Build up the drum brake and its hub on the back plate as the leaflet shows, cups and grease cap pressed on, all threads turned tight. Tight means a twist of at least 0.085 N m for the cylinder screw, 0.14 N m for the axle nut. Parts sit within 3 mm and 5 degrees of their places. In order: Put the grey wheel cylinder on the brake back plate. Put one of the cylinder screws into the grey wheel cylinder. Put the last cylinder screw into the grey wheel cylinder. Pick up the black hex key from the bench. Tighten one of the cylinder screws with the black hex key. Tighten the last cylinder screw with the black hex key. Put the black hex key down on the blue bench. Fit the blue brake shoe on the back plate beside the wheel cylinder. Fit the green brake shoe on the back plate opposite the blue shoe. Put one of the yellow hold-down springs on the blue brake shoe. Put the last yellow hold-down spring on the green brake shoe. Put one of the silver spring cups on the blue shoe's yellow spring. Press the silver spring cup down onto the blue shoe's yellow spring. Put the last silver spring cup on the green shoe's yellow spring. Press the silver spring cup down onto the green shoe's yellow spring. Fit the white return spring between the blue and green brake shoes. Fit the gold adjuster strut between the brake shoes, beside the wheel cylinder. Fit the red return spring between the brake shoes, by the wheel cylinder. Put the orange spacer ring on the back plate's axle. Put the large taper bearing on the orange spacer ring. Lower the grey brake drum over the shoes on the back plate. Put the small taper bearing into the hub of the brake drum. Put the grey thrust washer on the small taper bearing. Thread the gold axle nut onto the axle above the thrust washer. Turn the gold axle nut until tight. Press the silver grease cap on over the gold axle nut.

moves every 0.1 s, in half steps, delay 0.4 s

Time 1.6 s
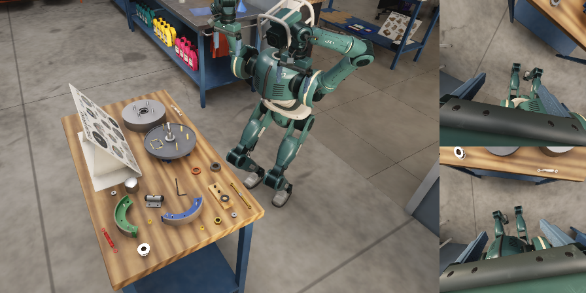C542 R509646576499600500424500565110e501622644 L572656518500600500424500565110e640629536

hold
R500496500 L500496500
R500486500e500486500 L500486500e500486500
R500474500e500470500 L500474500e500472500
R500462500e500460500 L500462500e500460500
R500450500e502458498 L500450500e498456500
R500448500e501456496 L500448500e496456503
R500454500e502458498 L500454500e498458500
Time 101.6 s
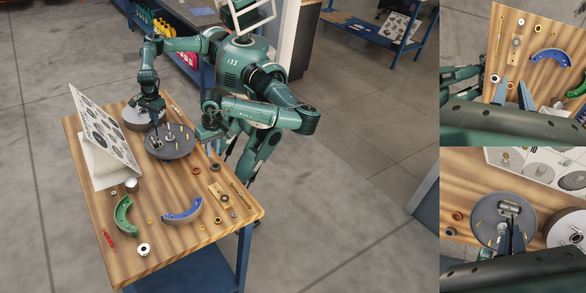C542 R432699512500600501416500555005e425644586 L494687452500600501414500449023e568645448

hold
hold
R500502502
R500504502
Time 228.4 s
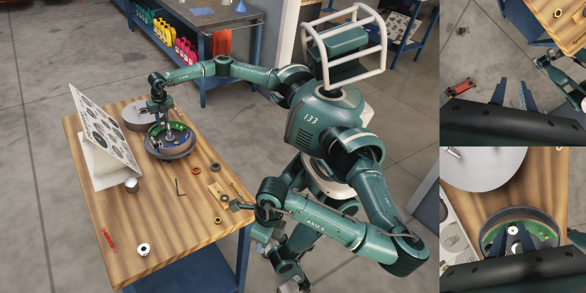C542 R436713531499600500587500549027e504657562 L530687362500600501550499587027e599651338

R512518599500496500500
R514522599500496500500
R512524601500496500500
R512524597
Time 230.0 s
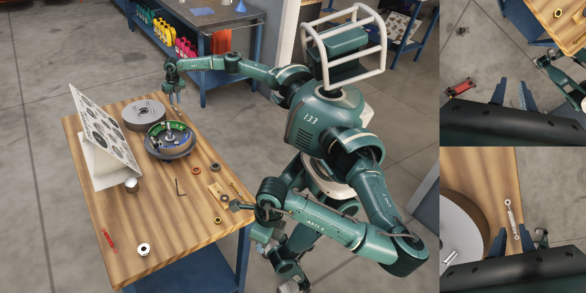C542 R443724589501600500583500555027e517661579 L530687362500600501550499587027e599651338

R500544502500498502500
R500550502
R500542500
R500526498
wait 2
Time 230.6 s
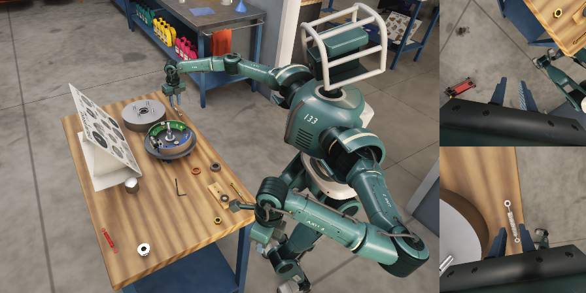C542 R443729589500600500583500556027e516663579 L530687362500600501550499587027e599651338

R500498502502500500474
hold
hold
hold
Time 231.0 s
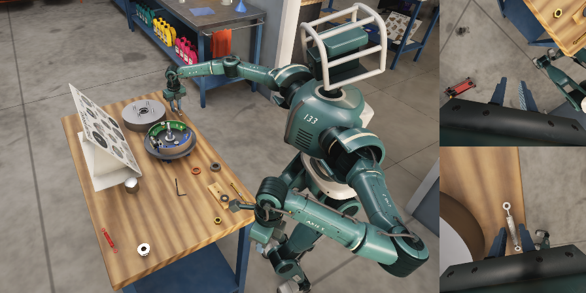C542 R443735589500600500583500556027e516666578 L530687362500600501550499587027e599651338

hold
hold
hold
hold
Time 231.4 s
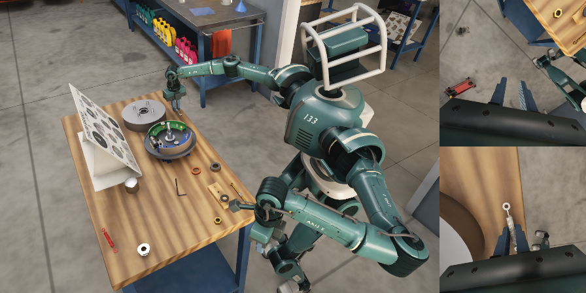C542 R443734589500600501583500556011e516666578 L530687362500600501550499587027e599651338

R502478487
R505454471498502500500
R512442445
R518444421500502500500
R521446405500502500500e515474518
R522450400500502498500e508478509
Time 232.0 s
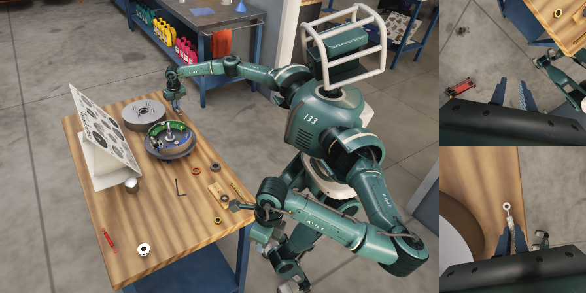C542 R443733588500600501583500556010e516665578 L530687362500600501550499587027e599651338

R522454400498502498500e500482498
R522456398498502498500e493484493
R522454398
R522454398500502500500
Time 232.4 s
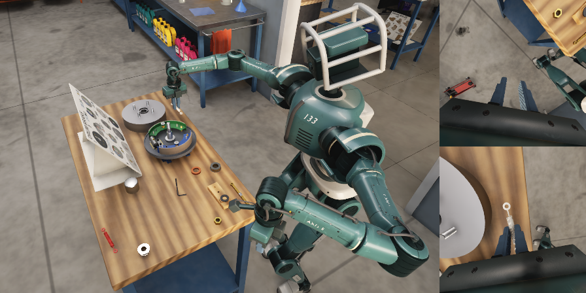C542 R446721573499600501584500555010e521659583 L530687362500600501550499587027e599651338

R522460398500504500500
R522468396
R522492398498502498500
R520514409498502498500
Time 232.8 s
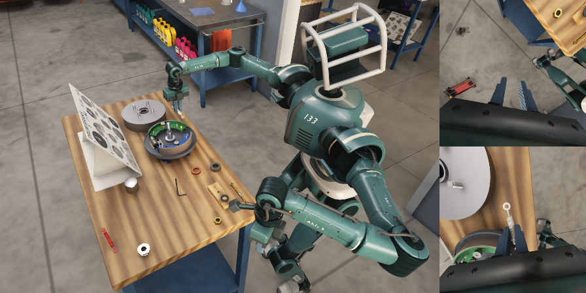C542 R451711552499600500585500553010e520656582 L530687362500600501550499587027e599651338

R514536443500502500500
R507544472500502500500
R501530494
R500512500
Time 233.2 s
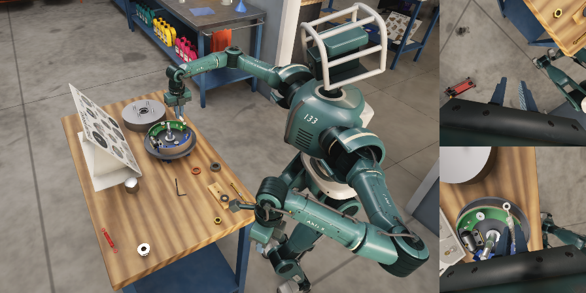C542 R456705530499600500586500552010e515654577 L530687362500600501550499587027e599651338

hold
hold
hold
hold
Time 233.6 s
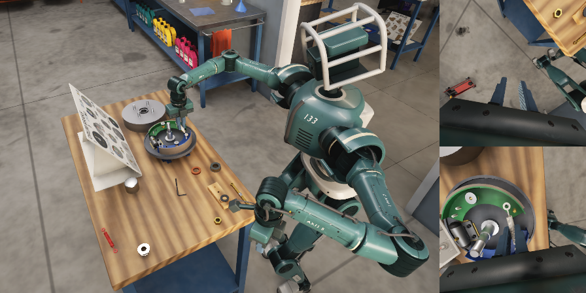C542 R458712522500600500586500550010e512656574 L530687362500600501550499587027e599651338

hold
hold
R498498502
hold
R500500500
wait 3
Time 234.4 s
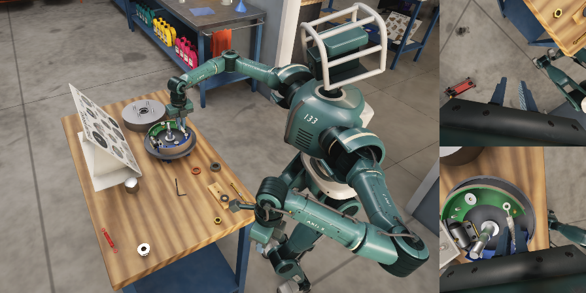C542 R458712522500600500586500550010e512656574 L530687362500600501550499587027e599651338

R498502500e502492502
R498508500500500502500
R498512500
R500516500
R500516500
R500514500
R500512500
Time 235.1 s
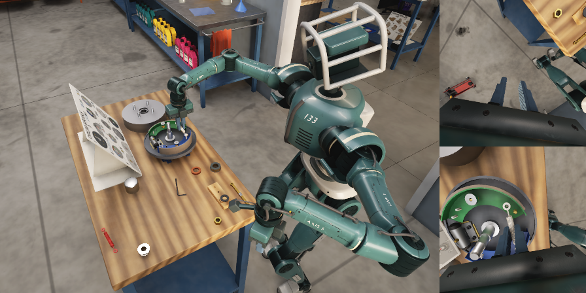C542 R458713522499600500586501550010e512656574 L530687362500600501550499587027e599651338

R500508500
hold
hold
R500502500500500500510
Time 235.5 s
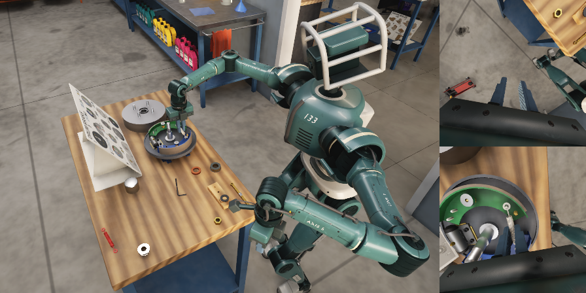C542 R457716522499600500586501550010e512657574 L530687362500600501550499587027e599651338

R500502500500500500507
hold
hold
R502484498
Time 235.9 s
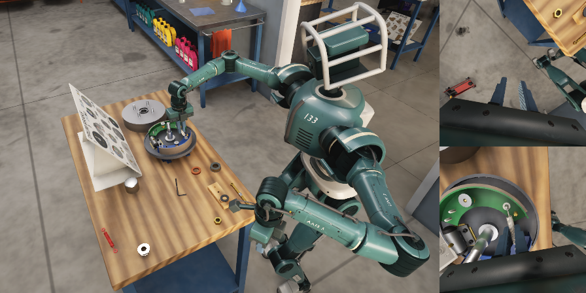C542 R457717522499600501586501550011e512657574 L530687362500600501550499587027e599651338

R503458495
R520448476
R545458447
R562476426500500498503
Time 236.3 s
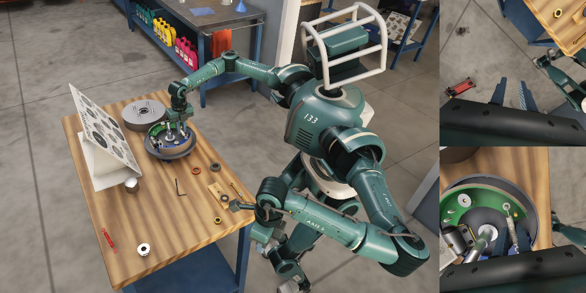C542 R458717522499600501586501550017e512657574 L530687362500600501550499587027e599651338

R568494416
R571508412
R572516414e474498460
R572518414e474494456
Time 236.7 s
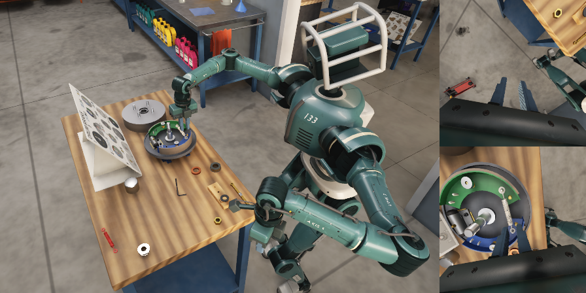C542 R464708514499600500586501550017e512654573 L530687362500600501550499587027e599651338

R570516416
R572516414500500498503
R572518414
R572520414500500498504
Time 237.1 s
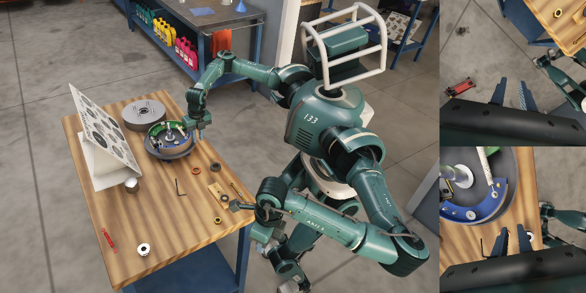C542 R479710495499600501586501550020e507654567 L530687362500600501550499587027e599651338

R570518416
R572518414498500500506
R570518416
R570520416
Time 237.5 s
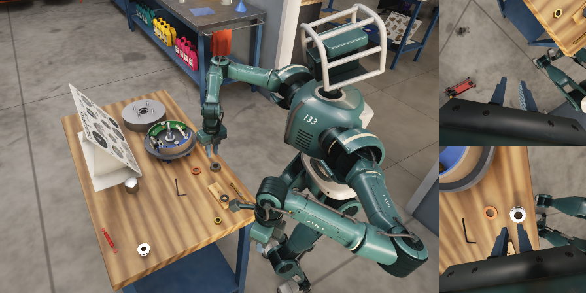C542 R495713477499600501586500550020e501654553 L530687362500600501550499587027e599652338

R568524416
R558528428500500498500
R542528450
R525524471
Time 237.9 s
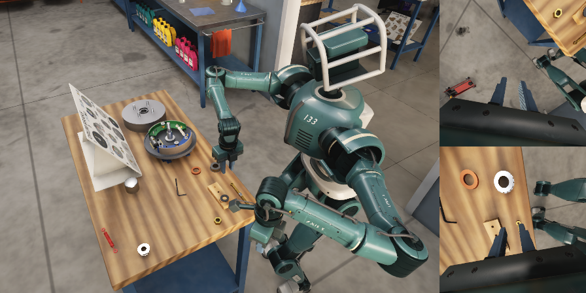C542 R510717459499600500587501550026e496656535 L530687362500600500550499587027e599652338

hold
hold
R500500500
R500500500
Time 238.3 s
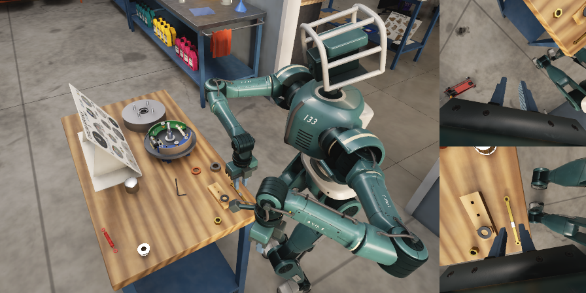C542 R521723445500600501587500550026e496660516 L530687362500600501550499587027e599652338

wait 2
R498522498
R498546498e501514496
R500552498e502522498
R500542498e502524500
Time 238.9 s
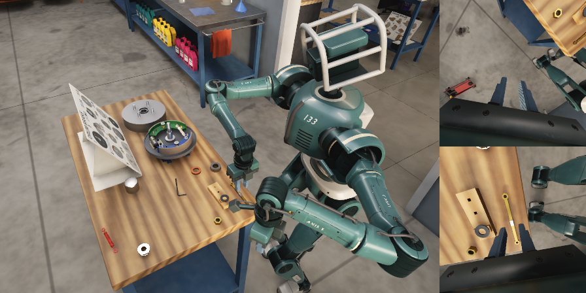C542 R522724445500600500587500550026e496661515 L530687362500600501550499587027e599652338

R500524500e502512498
hold
R500500500
R500500500
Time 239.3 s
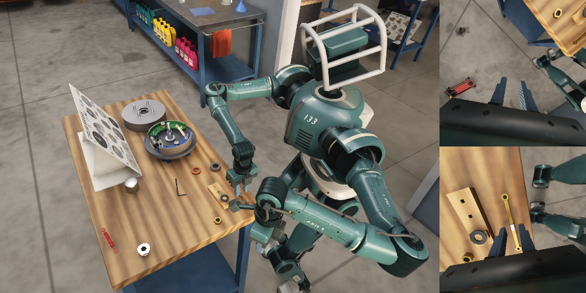C542 R521731444500600500587500550026e497664514 L530687362500600501550499587027e599651338

R500500500500500500474
hold
hold
hold
hold
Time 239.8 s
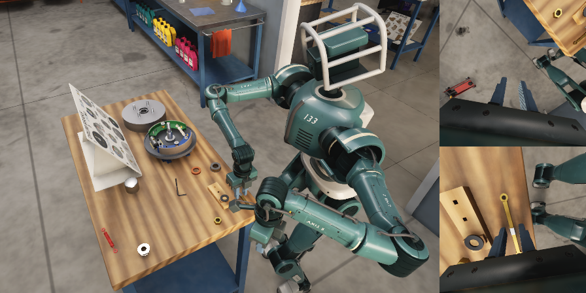C542 R521734444500600500587500550026e497666514 L530687362500600501550499587027e599651338

hold
hold
hold
R494474503
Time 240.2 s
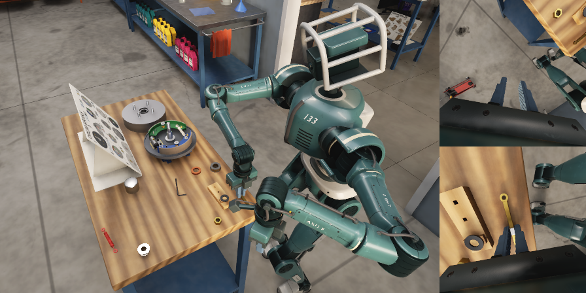C542 R521735444500600500587500550010e497666514 L530687362500600501550499587027e599651338

R487446506
R463428519
R441428531500500500500
R422434539
R416446542
R411452549
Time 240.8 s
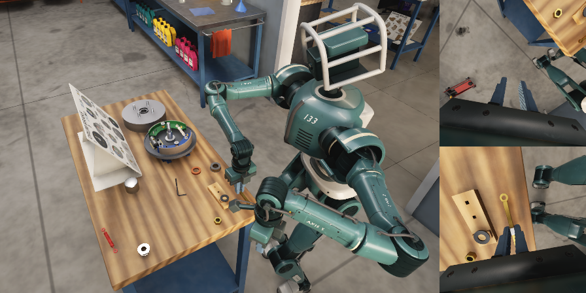C542 R519727445500600500586500550010e496663515 L530687362500600501550499587027e599651338

R412456553
R411460557
R415464558
R414466565
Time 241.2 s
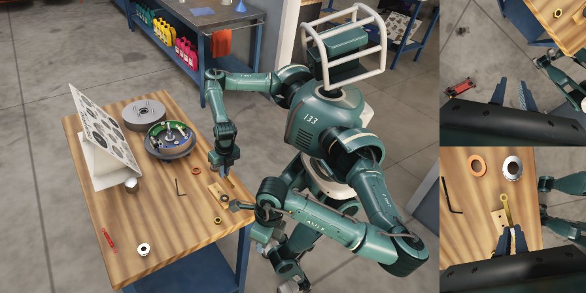C542 R503714454500600500586500550010e495655527 L530687362500600501550499587027e599651338

R417468568500500502500
R417472570
R418472572
R418472574
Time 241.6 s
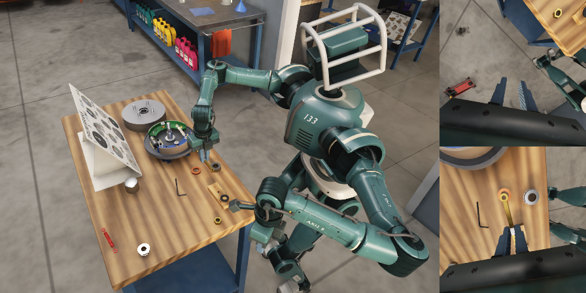C542 R484705466500600500586500550010e497652539 L530687362500600501550499587027e599651338

R420472574
R420476574
R420482574
R422498573
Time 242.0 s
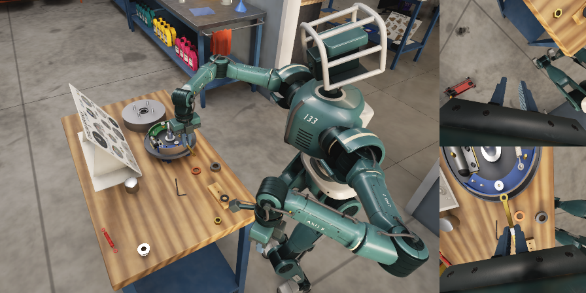C542 R466699481500600500586500550010e499650548 L530687362500600501550499587027e599651338

R424516571500500502500
R437548558
R455574543
R476574523
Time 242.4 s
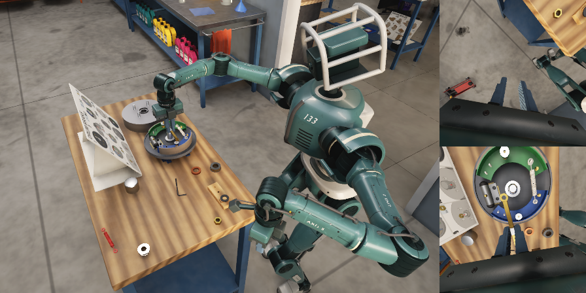C542 R449694498500600499587500550010e500649551 L530687362500600501550499587027e599651338

R491558508e498518498
R500530500
R502510500
R500502500
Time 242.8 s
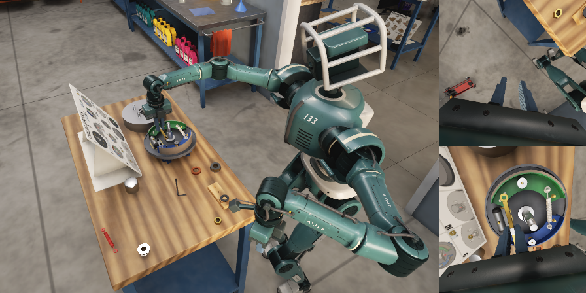C542 R437706509500600500587500550010e500654550 L530687362500600501550499587027e599651338

hold
hold
hold
R500500498
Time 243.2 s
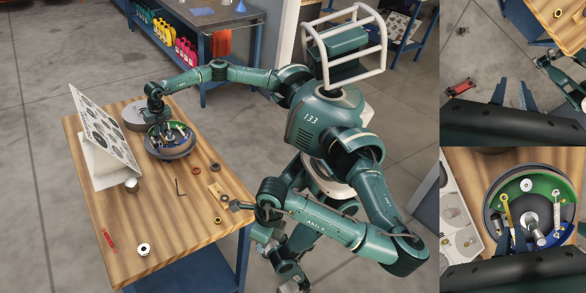C542 R436711509500600500587501550010e500656550 L530687362500600501550499587027e599651338

R502504498
R502510498
R500514500
R500516500
R500518500
R500516500
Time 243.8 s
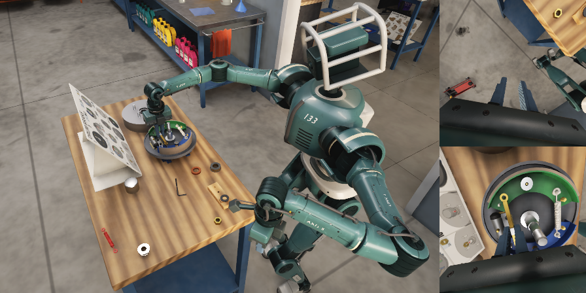C542 R436712509500600500587501550010e499656550 L530687362500600501550499587027e599651338

R500512500
R500506500
hold
hold
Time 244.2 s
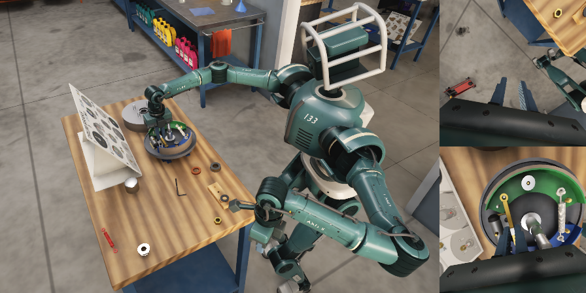C542 R436716509500600500587500550010e499658550 L530687362500600501550499587027e599651338

R500502500500500500510 L508500476500484500504
R500498500500500500506 L515502450500466500511
R500478500 L523502425500450500500
R500450500 L526502410500440500507
R504422501 L531502401500436500500
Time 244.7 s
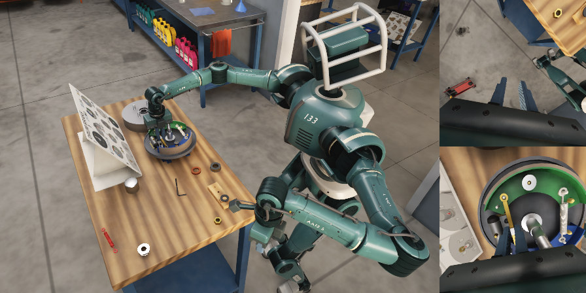C542 R436717509500600500587501550010e499659550 L530687362500600501550499587027e599651338

R509406504 L531504401498436498507
R521402512 L531504401498434498500
R536408520 L531502401498434500506
R557424532 L533502400498434500500
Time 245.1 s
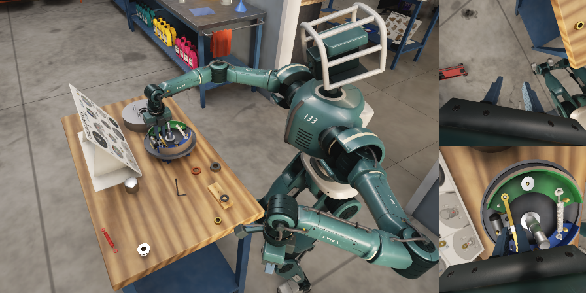C542 R436712509500600500587501550016e499656550 L535687347500600501518499598045e607653338

R575446541 L533502400500434500507
R584472548502500498500 L529504401500434500500
R588490549 L529504401498434498507
R593502552 L528502399498434498500
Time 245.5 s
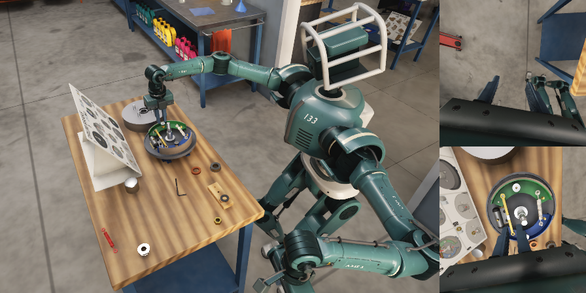C542 R441692511499600500587501550016e502648555 L541688326500600501469499595058e612655338

R593510552e567510577 L529502403498436500506
R590512549 L527502406498436500500e464484501
R584512546 L526502408498440500504
R568508538 L519500423496452499500
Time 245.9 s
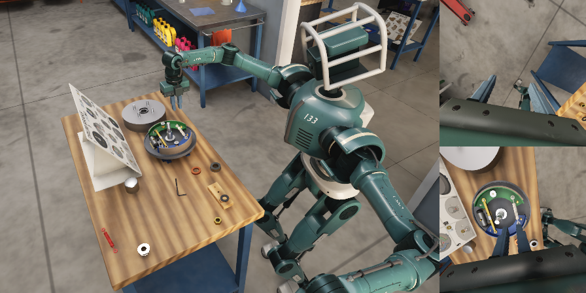C542 R458684521499600500586501550016e511647572 L549689304500600501427499569072e612655338

R550506527 L513502447498466498500
R527504513 L505500471498482500500
R509504504500500498500
R500502500 L498500498498500500500
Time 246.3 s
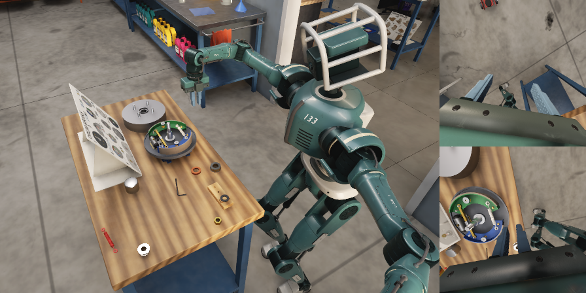C542 R477686532499600501586501550016e526650587 L555689284500600501404499527082e604652338

hold
B500499499
B502497491
B505494476
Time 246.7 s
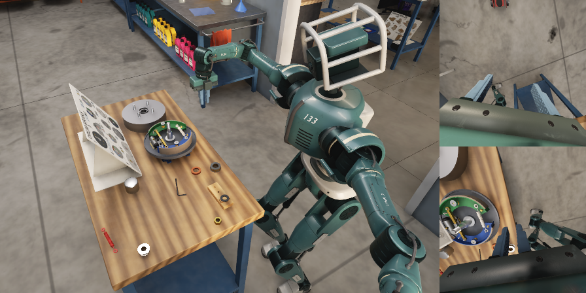C542 R484687536499600500587500550016e531651591 L558690276500600501401500511082e597651338

B508489460
R498502502 B510484446
B511481437
B511481432
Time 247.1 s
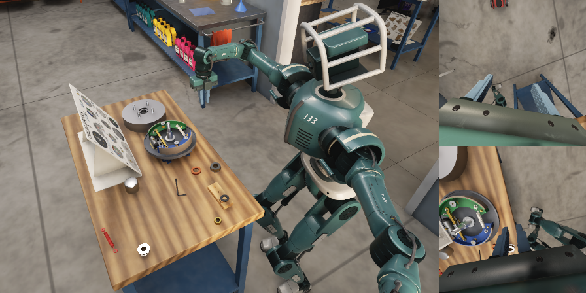C542 R484687537500600500587500549016e532651592 L556690277500600500401500512082e596651338

B512481431
B511482437
B510484445
B507488458
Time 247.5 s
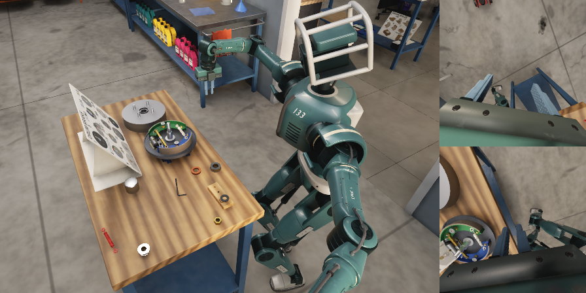C542 R489687559500600500593500536016e545651606 L521690291500600500404500527082e570651346

B505493473
B502497488
B503498489
B507496477
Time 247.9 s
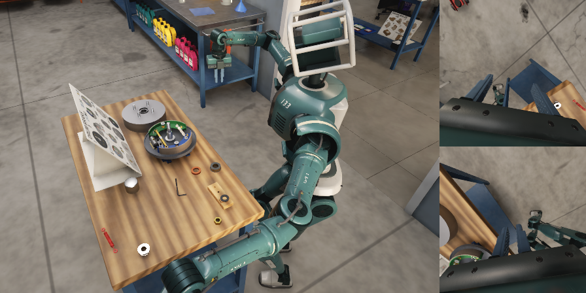C542 R501687585500600500598500517016e565651620 L481689316500600500411500545082e540651360

B512492459
B516489445
B518487436
B519486431
